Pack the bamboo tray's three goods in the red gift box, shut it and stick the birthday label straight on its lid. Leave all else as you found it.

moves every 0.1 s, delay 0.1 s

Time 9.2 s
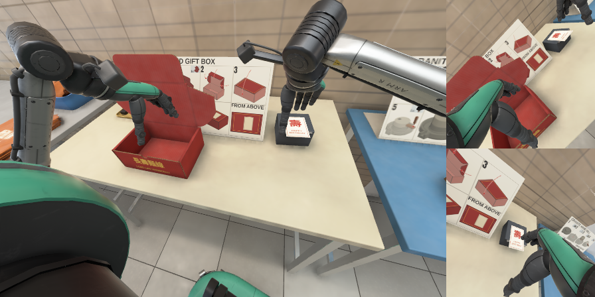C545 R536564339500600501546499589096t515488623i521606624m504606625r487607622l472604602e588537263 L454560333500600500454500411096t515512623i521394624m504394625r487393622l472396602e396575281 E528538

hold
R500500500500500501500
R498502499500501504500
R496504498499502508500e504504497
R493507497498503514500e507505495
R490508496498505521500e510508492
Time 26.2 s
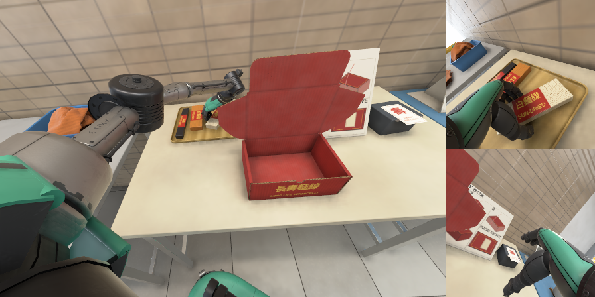C545 R619562313514577562517436575096t515488623i521606624m504606625r487607622l472604602e590594203 L483609410508598519594500465063t515492624i521414625m504414625r488414622l472413609e454541326 E528538

Lt500495500i500505500m500505500r500505500l500506500
Lt500496500i500505500m500505500r500505500l500506500
Lt500496500i500505500m500505500r500505500l500506500
Lt500501500i500501500m500505500r500505500l500506500
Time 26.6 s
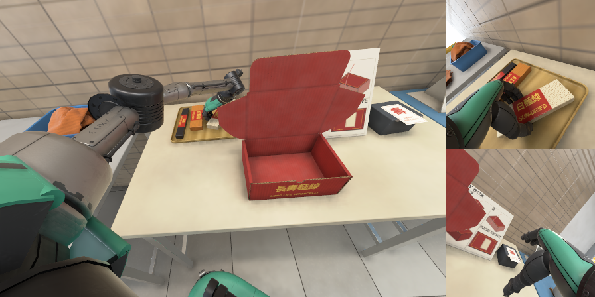C545 R619562313514577562517436575096t515488623i521606624m504606625r487607622l472604602e590594203 L483609410508598519594500465054t515489624i521420625m504420625r488420622l472422609e454541326 E528538

Lt500496500i500501500m500501500r500505500l500501500
Lt500486499i500505500m500501500r500503500l500499500
Lt501477497i500510499m500503499
L500497500t501476496i500510498l500501500
L499485500t500476496i500513498m500507498
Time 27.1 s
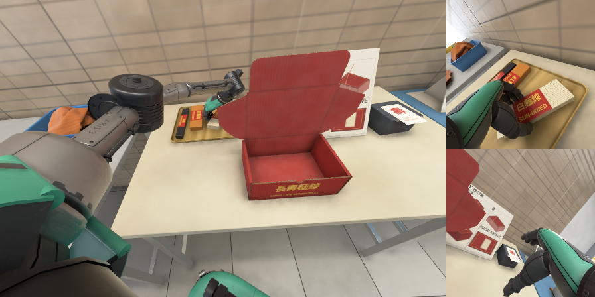C545 R619562313514577562517436575096t515488623i521606624m504606625r487607622l472604602e590594203 L483609410508598519594500465051t516487624i521421626m504421625r487422622l472422609e453541326 E528538

L499471499
L500458496501503500500l501502500
L502452492501507500500
L504448487500512500500e471473498
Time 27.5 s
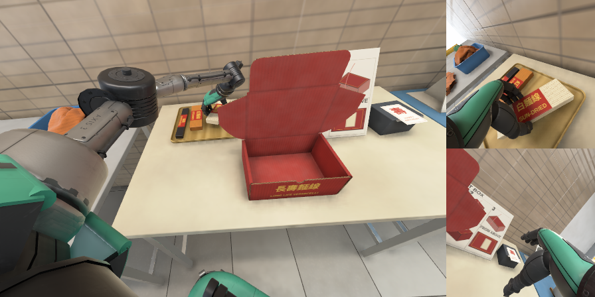C545 R619562313514577562517436575096t515488623i521606624m504606625r487607622l472604602e590594203 L483597409508598520593500462051t516487624i521421625m504421625r487421622l472423609e447534326 E528538

L505447482499515500500e468472495
L506447478499517501500e470474494
L507448476500518500500e470478492
L508450474500518500500e472482491
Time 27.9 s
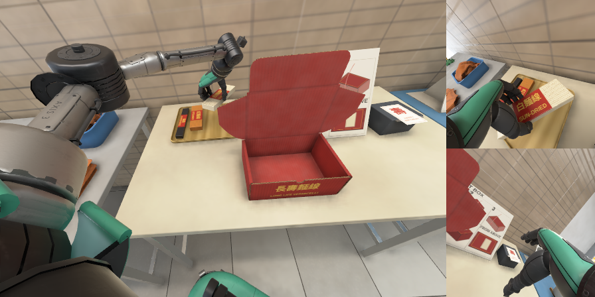C545 R619562313514577562517436575096t515488623i521606624m504606625r487607622l472604602e590594203 L486576402511598517582500443051t516487624i521421625m504421625r487421622l473423609e435523324 E528538

L509450473500518500500e477482491
L510452471499517500500
L510451470499517500500
L510453469499517500500
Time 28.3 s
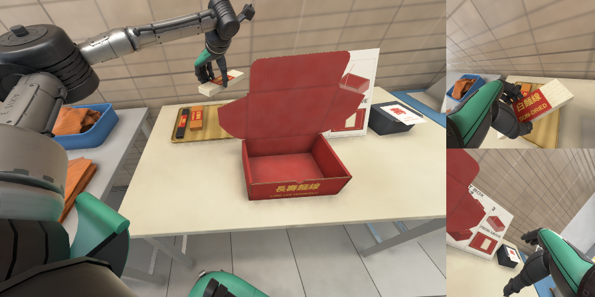C545 R619562313514577563517436575096t515488623i521606624m504606625r487607622l472604602e590594203 L490556391516598514566500425051t516487624i521421625m504421625r487421622l473423609e426517320 E528538

L512454468499517500500
L513456466499517500500e491486492
L514457464500517500500t498477496r501504499l499502500e493485492
L514460462500516500500e495486493
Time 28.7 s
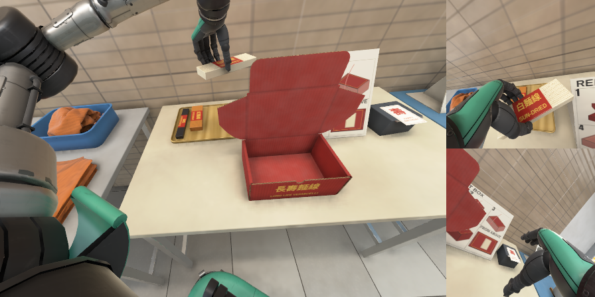C545 R619562313514577562517436575096t515488623i521606624m504606625r487607622l472604602e590594203 L495537377519598510546500411051t516487624i521421625m504421625r487421622l472423609e422512317 E528538

L516462460499516500500e499485494
L518466458499516500500
L520472455500515500500
L522482453500513500500
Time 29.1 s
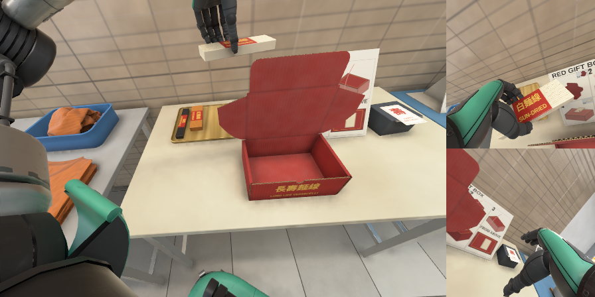C545 R619562313514577562517436575096t515488623i521606624m504606625r487607622l472604602e590594203 L503523360520598505525500403051t515487625i521421625m504421625r488422621l472423609e422506315 E528538

L525492452499512500500
L527506454499510500500
L527519458499508500500e512497503
L526532465499505500500e513499504
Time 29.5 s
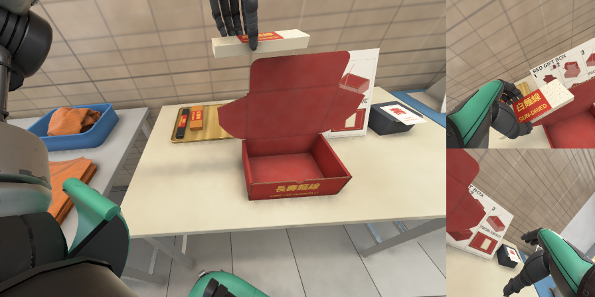C545 R619562313514577562517436575096t515488623i521606624m504606625r487607622l472604602e590594203 L513522341520598502509500400051t515487625i521421625m504421625r488422621l472423609e426504316 E528538

L524540471499503500500e514503506
L523546477e516506508
L521549482500501499500
L520550486
